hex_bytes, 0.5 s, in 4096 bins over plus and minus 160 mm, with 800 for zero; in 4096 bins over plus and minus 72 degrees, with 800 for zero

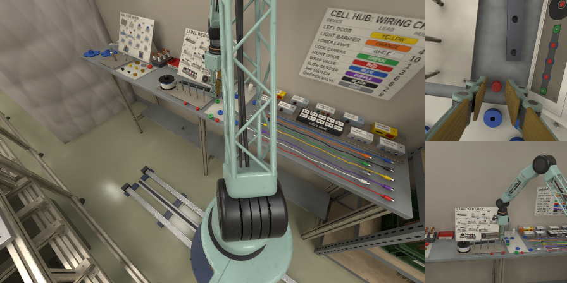R 23 581 883, 0 100 0, 58 0 82, 35. Base. Camera 612, 0 77 63, 100 0 0

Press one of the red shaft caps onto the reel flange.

803803806800800800F3A800800800
